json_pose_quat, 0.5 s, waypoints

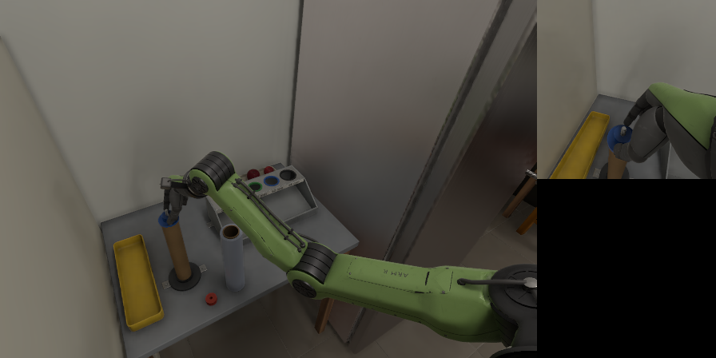R 740 -241 279, 28 32 -91, 74 -68 0, 19, tips 15 23 124, 15 71 125, 6 43 73, -10 40 65. Base. Camera 332 137 813, 28 -71 -64, -92 -38 2
{"arm": {"position": [0.740, -0.241, 0.279], "rotation": [0.089, -0.894, -0.391, -0.198], "gripper": 0.019, "thumb": [0.015, 0.023, 0.124], "index": [0.015, 0.071, 0.125], "middle": [0.006, 0.043, 0.073], "ring": [-0.010, 0.040, 0.065]}, "base": [0.000, 0.000, 0.000]}

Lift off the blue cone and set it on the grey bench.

{"arm": {"position": [0.740, -0.240, 0.276], "rotation": [0.089, -0.893, -0.393, -0.198], "gripper": 0.015, "thumb": [0.015, 0.026, 0.124], "index": [0.015, 0.068, 0.126], "middle": [0.006, 0.044, 0.075], "ring": [-0.010, 0.040, 0.067]}}
